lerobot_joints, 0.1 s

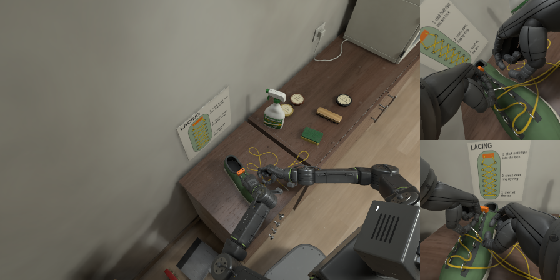R joints 23 40 -54 107 8 -25 87, 511 -42 101, 20 73 -66, 97 -4 25, 4, tips 14 27 90, 15 52 91, 5 37 62, -8 34 55, -18 33 50. L joints 46 24 -73 104 9 -74 62, 521 5 93, 17 1 -99, -96 22 -17, 0, tips 15 -32 90, 16 -43 92, 5 -37 57, -8 -34 51, -18 -34 46. Torso joints 779. Base. Camera 193 322 1295, 46 -22 -86, -59 -80 -10
{"right_j1.pos": 23.1, "right_j2.pos": 39.7, "right_j3.pos": -53.8, "right_j4.pos": 106.8, "right_j5.pos": 7.5, "right_j6.pos": -24.7, "right_j7.pos": 87.0, "right_grip.pos": 5, "right_thumb_x.pos": 14.1, "right_thumb_y.pos": 27.4, "right_thumb_z.pos": 90.5, "right_index_x.pos": 15.1, "right_index_y.pos": 52.0, "right_index_z.pos": 91.4, "right_middle_x.pos": 5.5, "right_middle_y.pos": 36.7, "right_middle_z.pos": 61.8, "right_ring_x.pos": -8.5, "right_ring_y.pos": 34.0, "right_ring_z.pos": 55.1, "right_little_x.pos": -18.2, "right_little_y.pos": 32.9, "right_little_z.pos": 50.2, "left_j1.pos": 46.2, "left_j2.pos": 23.9, "left_j3.pos": -73.2, "left_j4.pos": 103.9, "left_j5.pos": 9.0, "left_j6.pos": -73.9, "left_j7.pos": 62.4, "left_grip.pos": 0, "left_thumb_x.pos": 14.9, "left_thumb_y.pos": -31.7, "left_thumb_z.pos": 90.2, "left_index_x.pos": 16.3, "left_index_y.pos": -43.5, "left_index_z.pos": 92.0, "left_middle_x.pos": 5.5, "left_middle_y.pos": -36.7, "left_middle_z.pos": 57.2, "left_ring_x.pos": -8.4, "left_ring_y.pos": -34.3, "left_ring_z.pos": 50.8, "left_little_x.pos": -18.2, "left_little_y.pos": -33.9, "left_little_z.pos": 46.0, "t1.pos": 778.9, "forward.pos": 0.0, "left.pos": 0.0, "turn_left.pos": 0.0}

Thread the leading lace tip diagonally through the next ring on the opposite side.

{"right_j1.pos": 23.4, "right_j2.pos": 39.9, "right_j3.pos": -53.9, "right_j4.pos": 107.3, "right_j5.pos": 7.9, "right_j6.pos": -25.2, "right_j7.pos": 87.0, "right_grip.pos": 6, "right_thumb_x.pos": 14.2, "right_thumb_y.pos": 26.6, "right_thumb_z.pos": 90.4, "right_index_x.pos": 15.1, "right_index_y.pos": 52.0, "right_index_z.pos": 91.3, "right_middle_x.pos": 5.5, "right_middle_y.pos": 36.8, "right_middle_z.pos": 61.3, "right_ring_x.pos": -8.5, "right_ring_y.pos": 34.4, "right_ring_z.pos": 54.8, "right_little_x.pos": -17.9, "right_little_y.pos": 33.0, "right_little_z.pos": 49.6, "left_j1.pos": 46.5, "left_j2.pos": 23.6, "left_j3.pos": -72.9, "left_j4.pos": 103.8, "left_j5.pos": 9.8, "left_j6.pos": -74.9, "left_j7.pos": 62.2, "left_grip.pos": 0, "left_thumb_x.pos": 15.1, "left_thumb_y.pos": -34.0, "left_thumb_z.pos": 89.1, "left_index_x.pos": 17.0, "left_index_y.pos": -40.0, "left_index_z.pos": 89.8, "left_middle_x.pos": 5.4, "left_middle_y.pos": -36.7, "left_middle_z.pos": 57.7, "left_ring_x.pos": -8.4, "left_ring_y.pos": -34.4, "left_ring_z.pos": 50.5, "left_little_x.pos": -18.0, "left_little_y.pos": -33.9, "left_little_z.pos": 46.1, "t1.pos": 778.9, "forward.pos": 0.0, "left.pos": 0.1, "turn_left.pos": 0.0}
